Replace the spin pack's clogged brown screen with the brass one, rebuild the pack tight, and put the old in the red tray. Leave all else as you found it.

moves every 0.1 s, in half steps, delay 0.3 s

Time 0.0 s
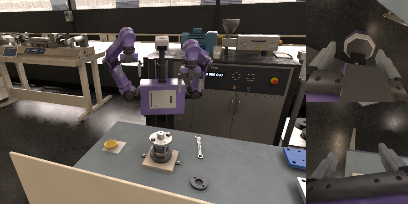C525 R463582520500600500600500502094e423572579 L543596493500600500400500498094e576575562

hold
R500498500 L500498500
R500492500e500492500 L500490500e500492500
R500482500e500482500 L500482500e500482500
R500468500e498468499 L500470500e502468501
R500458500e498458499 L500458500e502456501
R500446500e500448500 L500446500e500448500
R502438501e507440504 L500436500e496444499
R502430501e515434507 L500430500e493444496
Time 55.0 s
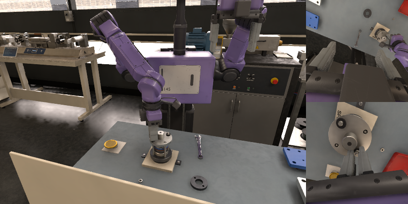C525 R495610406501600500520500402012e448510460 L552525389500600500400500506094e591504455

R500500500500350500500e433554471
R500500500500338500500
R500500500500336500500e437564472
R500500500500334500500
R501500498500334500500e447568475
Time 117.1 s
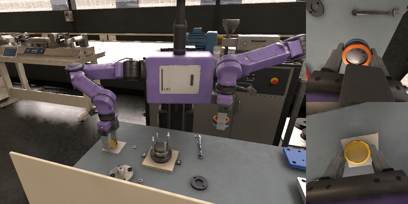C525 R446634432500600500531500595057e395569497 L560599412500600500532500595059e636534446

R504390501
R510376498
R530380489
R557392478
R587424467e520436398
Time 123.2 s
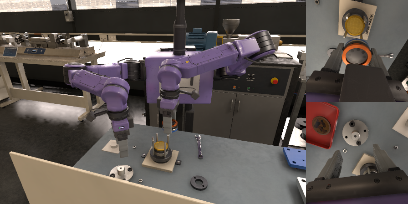C525 R466612390500600500466500594070e412558454 L509601410501600500532500595059e591529430

hold
hold
hold
hold
R502512501500500500480e499510502 L502508501
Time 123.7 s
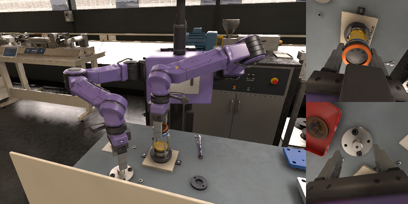C525 R464623389500600500455500589070e411563454 L502606410500600500532500595059e582532428

R502524501e498520499 L503516500
R502538501e500522500 L503526500
R500544500e500520497 L500528500
R500546500e500516497 L500532500
R500542500e501518498 L500532500e498512496
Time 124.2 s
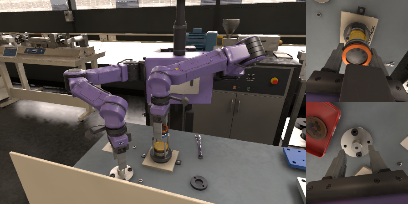C525 R464625390500600500455500589050e411565454 L502607410500600500532500595059e582533428

R500536500 L500532500e497518492
R500532500 L502530501
R502522501 L502530501
L502530501
L500528500
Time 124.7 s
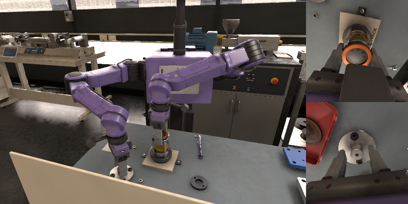C525 R464634389500600500455500589050e411569454 L502614410500600500532500595059e581536426

L500524500500502500500
L500516500
hold
hold
hold
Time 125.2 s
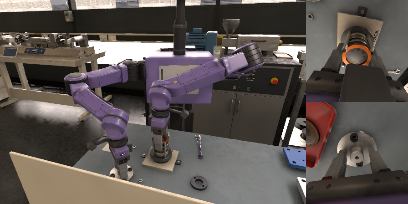C525 R464635389500600500455500589050e411569454 L502620410500600500532500595059e581539425

R500500500500500500460 L500500500500500500511
R500500500500500500460
R500500500500500500460
R500500500500500500490
R500494500500500500490 L502492501
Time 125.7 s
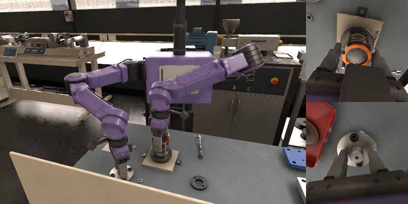C525 R464635389500600500455500589030e411569454 L502620410500600500532500595070e581539425

R500482500500500500490 L502476501
R500466500 L500454500
R500446500 L499432502
R502432501 L502414501e510464516
R502422501 L507400504e516460519
R502414501 L531408503e538462517
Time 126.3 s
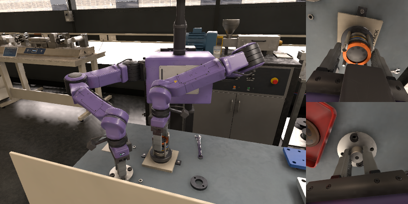C525 R464634389500600500455500589027e411569454 L502618410500600500532500595070e581538426

R500406500 L572432502e573466516
R506400502 L611462503e609476515
R512392505 L639484504e630486518
R529398515 L649494505e638496524
R553412527 L651500506e638504533
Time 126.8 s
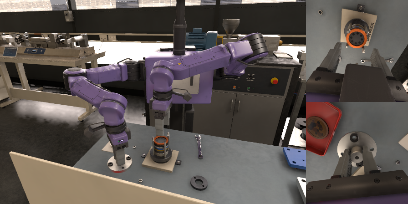C525 R464620389500600500455500589027e411563454 L506601410500600500532500595070e586530429

R575438541 L649500505e638512540
R591464550 L649502508e635518549
R600484555 L645502507e627524555
R602494557 L638502506e616530558
R602496557 L617502506
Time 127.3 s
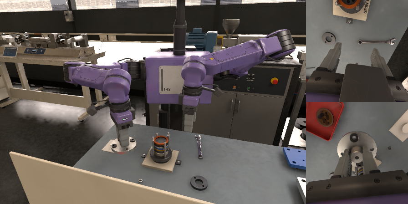C525 R470602393500600500455500589027e413555454 L533599410499600500532501595070e613529434

R599496557e537484469 L591502505
R592496553 L560500504
R581496547 L533502502
R562500535
R541508523
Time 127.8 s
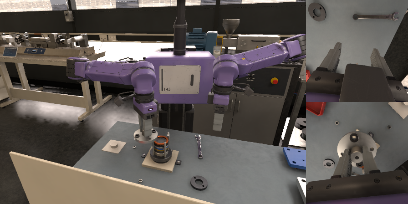C525 R490600403499600500455500589027e419550448 L558599411499600500532501595070e635534445

R521510513
R509508505
hold
hold
hold
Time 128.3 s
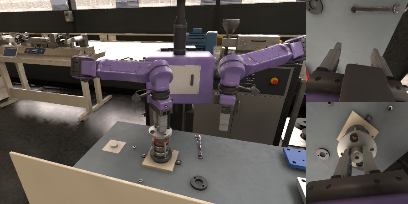C525 R502602410500600500455500589027e425548444 L562599411500600500532500595070e638535447

hold
R499504502
R499512502
R499520502
R502522501
R502522501
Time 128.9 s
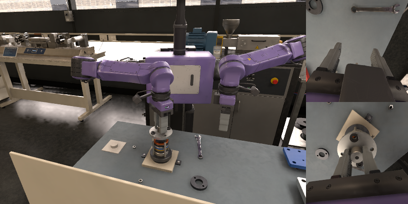C525 R502603410500600500455500589027e425548444 L562599411500600500532500595070e638535447

R502520501
R500514500e497516497
Re496514499
hold
hold
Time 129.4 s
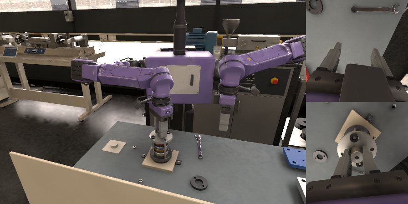C525 R502608410500600500455500589027e425551443 L562599411500600500532500595070e638535447

hold
R500500500500496500500
R500500500500494500500
R500500500500492500500
R500500500501494498500
R500500500501498498500
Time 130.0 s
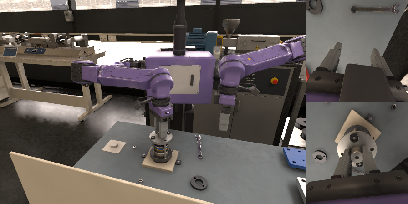C525 R502608410500600500455500589027e425552443 L562599412500600500532500595070e638536447

R500500500501502498500
hold
R500500500500506500500
hold
hold
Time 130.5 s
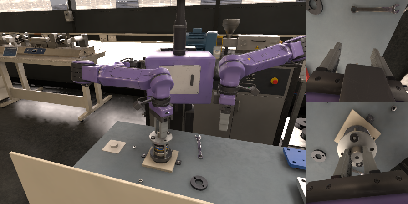C525 R502608410499600500453500588027e425552443 L562599412500600500532500595070e638536447

R499498502500502497500
R500494500
hold
hold
hold
